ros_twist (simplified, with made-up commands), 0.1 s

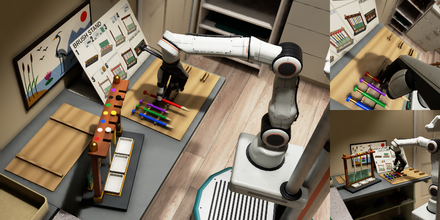R 548 10 965, 10 42 -90, -18 -88 -44, 5, tips 21 53 176, 34 80 178, 9 80 178, -14 57 86, -30 58 77. Base. Camera 296 1187 2159, 13 -67 -73, -96 -26 7

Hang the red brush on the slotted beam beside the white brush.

twist: {linear: {x: -0.018, y: 0.186, z: 0.101}, angular: {x: -0.21, y: -0.59, z: -0.06}}
gripper: {position: 0.000}
thumb: {thumb_x: 0.000, thumb_y: 0.000, thumb_z: 0.000}
index: {index_x: 0.000, index_y: 0.000, index_z: 0.000}
middle: {middle_x: 0.000, middle_y: 0.000, middle_z: 0.000}
ring: {ring_x: 0.001, ring_y: 0.003, ring_z: -0.023}
little: {little_x: -0.001, little_y: 0.007, little_z: -0.019}
cmd_vel: {linear: {x: 0.000, y: 0.000}, angular: {z: 0.00}}
